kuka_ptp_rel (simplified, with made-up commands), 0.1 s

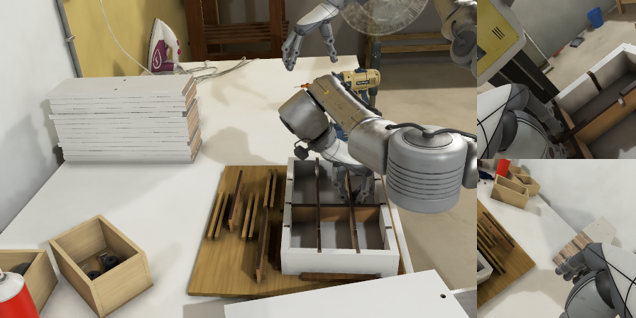R joints 25 117 -8 120 -78 60 -145, 462 -371 269, 0 0 -100, 100 0 0, 104, tips 9 -10 133, 25 112 135, 7 113 135, -11 113 131. L joints 89 24 -74 96 126 -100 -107, 474 -32 61, 0 0 -100, 95 -32 0, 1, tips 17 -42 134, 25 -59 135, 7 -59 135, -11 -59 131. Torso joints 621. Base. Camera 789 760 676, -8 -86 -51, -99 15 -9

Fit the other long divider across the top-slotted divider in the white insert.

R: PTP_REL {A1 0.12, A2 0.04, A3 -0.13, A4 0.02, A5 0.03, A6 -0.04, A7 -0.01}
L: GRIP(1.7)
L: SET_index({index_x -1.1, index_y -1.5, index_z 0.1})
